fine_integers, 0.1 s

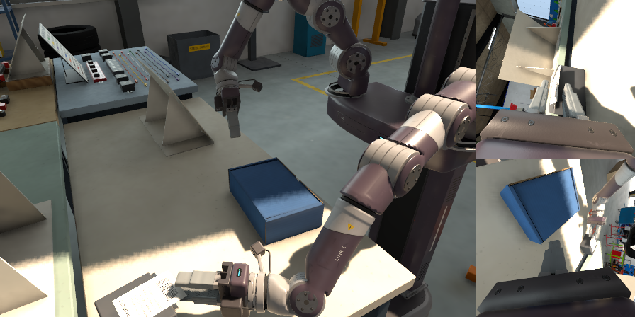R 467 -189 977, 21 69 -70, 22 66 72, 0. L 754 163 880, 82 -58 -5, -5 2 -100, 30. Base. Camera 834 581 1404, -37 -77 -52, -89 45 -3
46737,-18875,97704,4325,27623,11727,0,75366,16316,87990,-8855,16906,-16173,3020,0,0,0

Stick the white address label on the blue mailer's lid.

46736,-18853,97703,4326,27624,11736,0,75396,16316,88058,-8863,16900,-16167,20,3,-1,-4
